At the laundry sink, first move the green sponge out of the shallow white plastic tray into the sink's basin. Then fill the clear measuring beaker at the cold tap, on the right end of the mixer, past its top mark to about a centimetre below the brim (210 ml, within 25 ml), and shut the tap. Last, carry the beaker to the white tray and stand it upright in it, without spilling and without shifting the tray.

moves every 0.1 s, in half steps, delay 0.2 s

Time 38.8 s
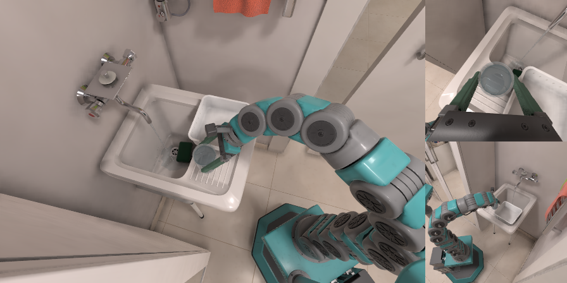C564 R483653309439579493488500599070e570596272

hold
hold
hold
hold
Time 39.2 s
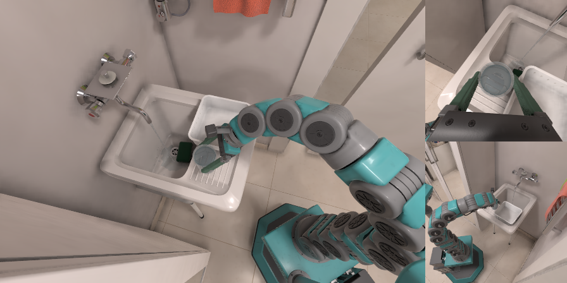C564 R483654309439579493488500599070e570596272

hold
hold
hold
R502500501500500500510
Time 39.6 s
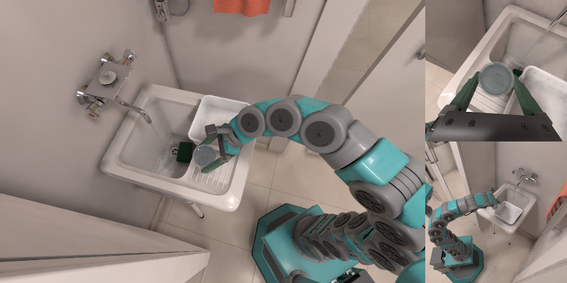C564 R483654309439579493488500599070e570596272

hold
hold
hold
hold
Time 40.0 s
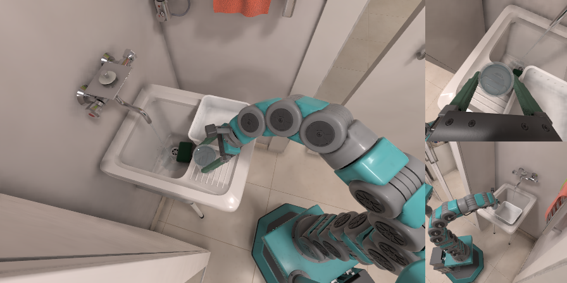C564 R483654309439579493489500599070e570596272

hold
R502496501
R504482499
R508462501
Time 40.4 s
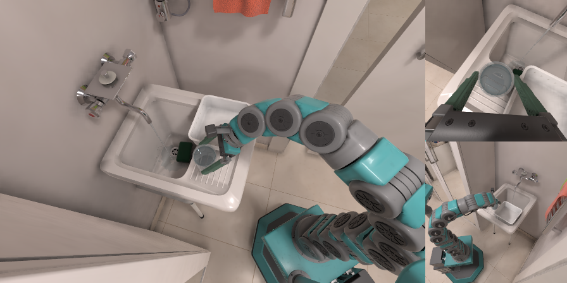C564 R483654309439579493488500599080e570596272

R511440504502500501500
R510424508504500501500
R497420527518502504500
R481428546532504505500
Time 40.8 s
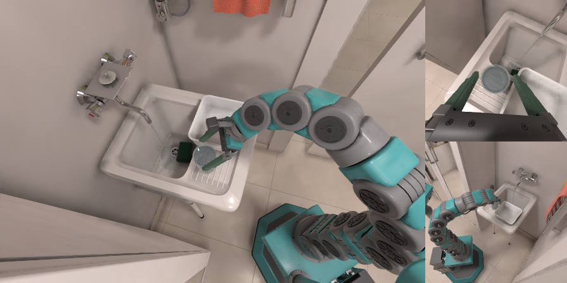C564 R484644310439579494489498599080e570594272

R466440564544504507500
R455452578554504511500
R447466583559504513500
R444476584559504513500
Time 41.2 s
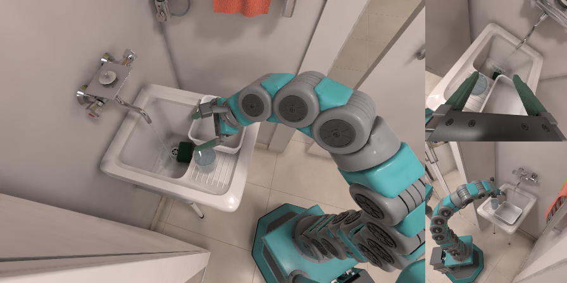C564 R480631319436576512491477597080e567591269

R442478585560504515500
R439480587562502516500
R438486584561502513500
R436484583561500513500
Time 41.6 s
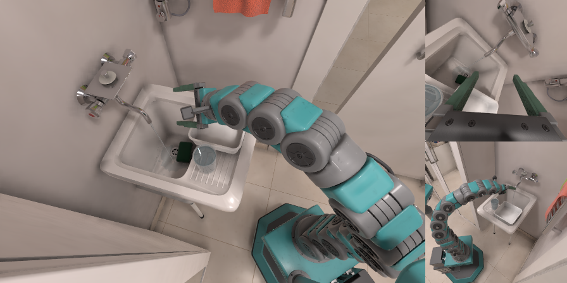C564 R466624339430555547498433574080e559595265

R436488583561498513500
R434488583562498516500
R428486583562496516500
R424492581559494513500
